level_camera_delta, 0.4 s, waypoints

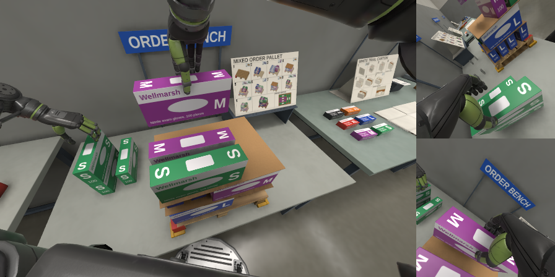R -57 152 329, 0 100 1, -29 -1 96, 46, tips 15 14 124, 21 75 126, 4 76 125, -13 76 122, -28 84 110. L -490 407 370, 0 100 0, -97 0 -25, 68, tips 15 -6 124, 21 -88 125, 4 -88 125, -13 -88 122, -27 -90 109. Base. Camera 656, 0 73 68, 100 0 0

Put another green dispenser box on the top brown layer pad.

R496563488500498501485t503535491i499480496m501489497r500496500l500499500 L494544491500496500489t500494500i500505500m500505500r500504500l499504500 B500500500
